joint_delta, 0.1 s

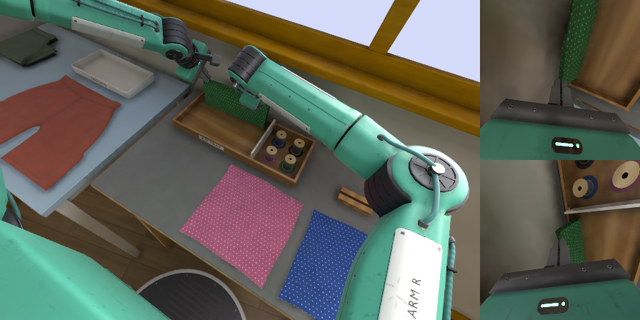R joints 97 2 -93 76 -117 80 -12, 717 105 147, 57 -1 -82, -82 1 -57, 2. L joints -49 139 35 99 88 -40 -35, 715 316 142, 55 -1 -83, -83 2 -55, 2. Torso joints 521. Base. Camera 203 -83 609, 51 24 -83, 51 -86 6

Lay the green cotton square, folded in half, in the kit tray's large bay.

R484505495526505506519498 L492489491525488501513498 B500500500
